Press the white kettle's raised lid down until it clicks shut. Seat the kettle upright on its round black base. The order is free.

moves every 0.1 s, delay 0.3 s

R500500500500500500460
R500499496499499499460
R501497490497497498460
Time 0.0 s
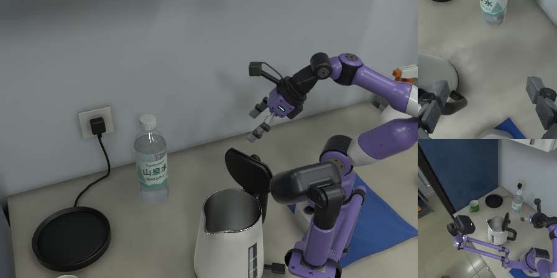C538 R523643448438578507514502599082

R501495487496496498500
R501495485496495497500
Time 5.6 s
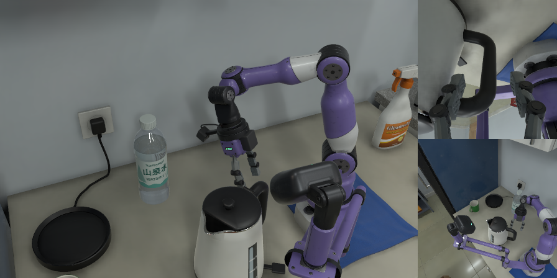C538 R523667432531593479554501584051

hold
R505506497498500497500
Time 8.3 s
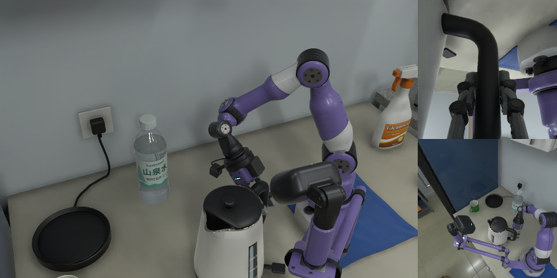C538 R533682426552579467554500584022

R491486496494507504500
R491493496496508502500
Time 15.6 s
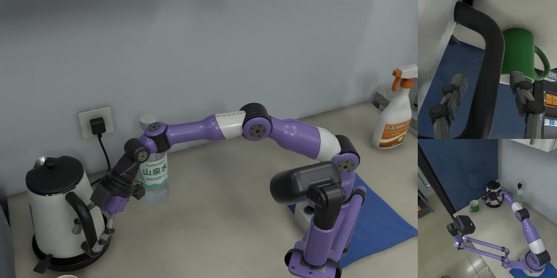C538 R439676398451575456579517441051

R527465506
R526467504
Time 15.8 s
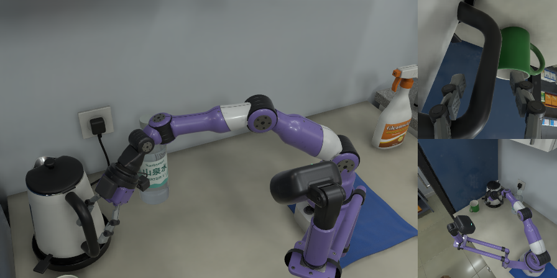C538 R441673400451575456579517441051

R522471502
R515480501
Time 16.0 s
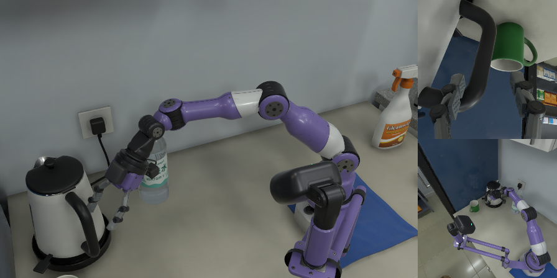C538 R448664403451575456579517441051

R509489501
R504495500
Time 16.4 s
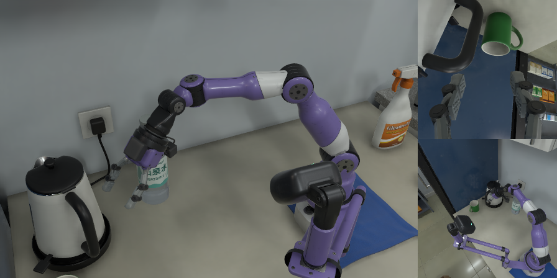C538 R457651404451575456579517441051

hold
hold
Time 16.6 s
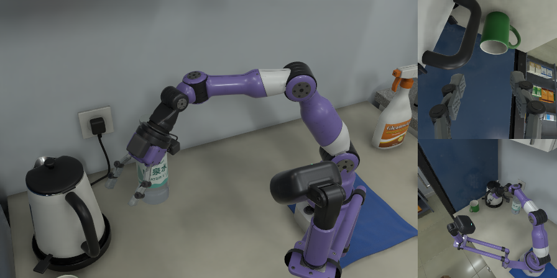C538 R458650404451575456579517441051

hold
hold
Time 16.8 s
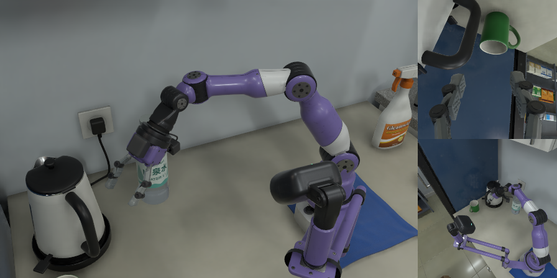C538 R458650404451575456579517441051

hold
hold
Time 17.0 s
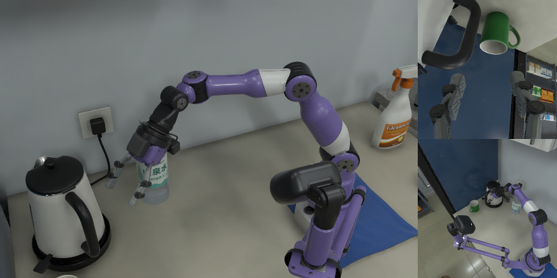C538 R458650405451575456579517441051

hold
hold
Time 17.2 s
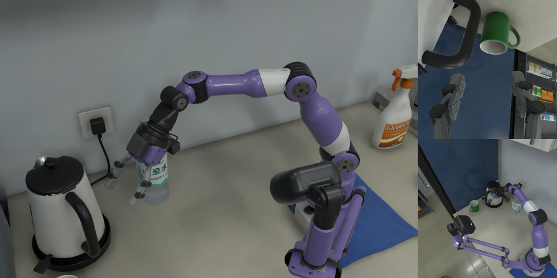C538 R458650405451575456579517441051

hold
hold
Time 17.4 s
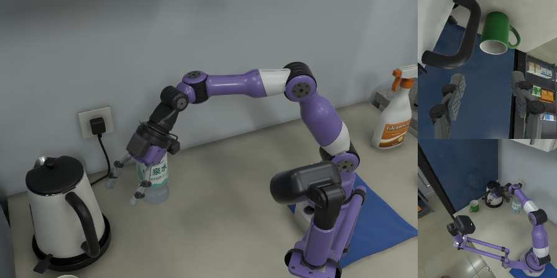C538 R458650405451575456579517441051

done
